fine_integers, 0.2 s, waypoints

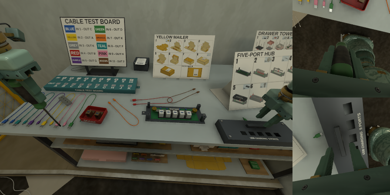R 468 -464 94, 0 0 -100, -100 1 0, 33. L 382 322 264, 0 0 -100, -2 -100 0, 29. Base. Camera 175 4 466, 74 3 -68, 5 -100 0
46777,-46367,9380,-22114,22312,4,3342,38236,32207,26393,-31400,294,-2,2868,0,0,0

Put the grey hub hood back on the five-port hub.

46721,-46376,9130,-22117,22318,-1,3342,38208,32160,26445,-31396,294,-10,1896,4,-4,-1
